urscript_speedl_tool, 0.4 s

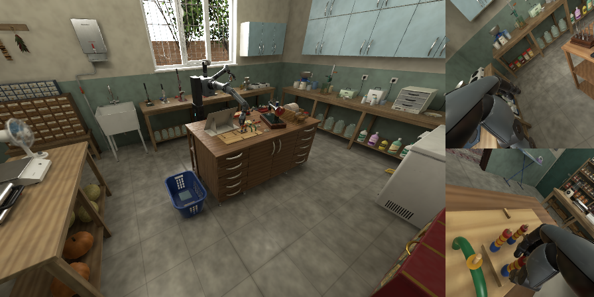R 222 808 1834, 0 100 1, -51 1 -86, 23, tips 17 27 124, 25 66 124, 6 67 125, -13 40 67. L 146 484 2975, 0 100 0, -87 0 -50, 96, tips 17 13 122, 29 -106 123, 6 -107 125, -18 -107 121. Base. Camera 895, -1 53 85, 100 2 0

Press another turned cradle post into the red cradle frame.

speedl(in_tool([-0.001, 0.000, 0.002, 0.00, 0.00, 0.00]), a=5) # right
rq_move(209) # right
set_thumb([0.000, 0.011, 0.000]) # right
set_index([0.000, -0.007, 0.000]) # right
set_middle([0.000, -0.010, 0.000]) # right
set_ring([0.000, 0.000, 0.000]) # right
speedl(in_tool([0.000, 0.000, 0.000, 0.00, 0.00, 0.00]), a=5) # left
rq_move(0) # left
set_thumb([0.000, 0.000, 0.000]) # left
set_index([0.000, 0.000, 0.000]) # left
set_middle([0.000, 0.000, 0.000]) # left
set_ring([0.000, 0.000, 0.000]) # left
set_base([0.000, 0.000, 0.000])
